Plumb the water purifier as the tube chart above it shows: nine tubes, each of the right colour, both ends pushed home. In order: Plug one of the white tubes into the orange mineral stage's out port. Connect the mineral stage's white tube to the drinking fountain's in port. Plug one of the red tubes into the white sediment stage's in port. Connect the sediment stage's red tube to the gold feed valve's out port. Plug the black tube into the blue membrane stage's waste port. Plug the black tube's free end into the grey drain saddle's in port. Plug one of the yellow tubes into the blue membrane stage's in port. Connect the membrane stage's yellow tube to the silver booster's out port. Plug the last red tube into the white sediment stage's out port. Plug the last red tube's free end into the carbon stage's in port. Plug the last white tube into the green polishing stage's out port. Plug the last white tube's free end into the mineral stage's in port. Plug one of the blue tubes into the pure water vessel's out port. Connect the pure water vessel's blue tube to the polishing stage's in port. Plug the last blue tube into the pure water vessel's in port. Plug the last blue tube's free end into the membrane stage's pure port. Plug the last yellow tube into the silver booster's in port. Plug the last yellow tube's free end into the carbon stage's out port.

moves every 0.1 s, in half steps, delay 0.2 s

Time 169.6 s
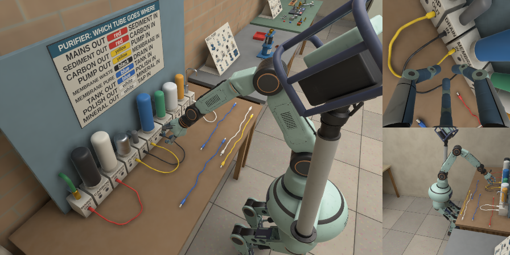C543 R469711463448584516496479598026t500479646i518511647m482510647e563602426

R521506555518446471500
R523506557518438469500
R523506557518436469500
R521506555516434471500
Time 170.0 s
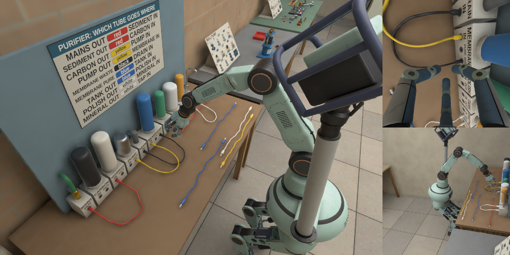C543 R474712474461591511459472587026t500479646i518511647m482510647e561605430

R521508553511436475500
R521508555507438474500
R521506555503438474500
R523506555501440476500
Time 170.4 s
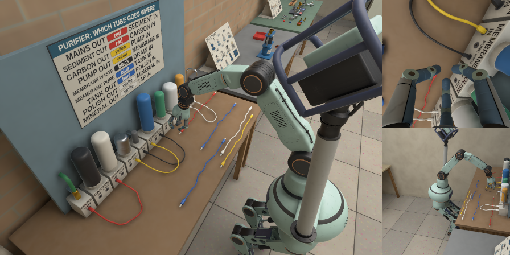C543 R479714486477597505419478554026t500479646i518511647m482510647e558611438

R523510555499444480500
R521520553497452482500
R519534549497462486500
R517550545498478492500
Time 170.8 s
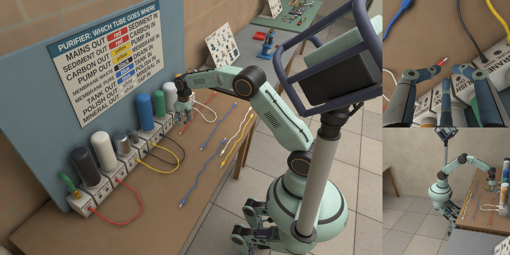C543 R485716498493600498401493513026t500479646i518511647m482510647e553620446

R514558539500492498500
R508550529502498500500
R505532518
R502516508
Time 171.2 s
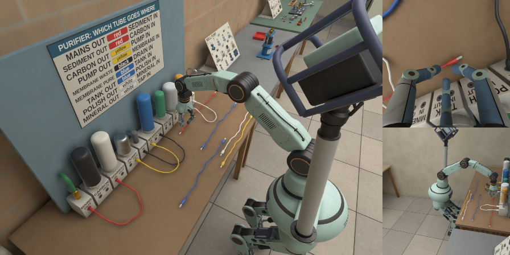C543 R489727507499600496400499499026t500479646i518511647m482510647e549633455

hold
hold
R500500500
Ri510506500
Ri512507501
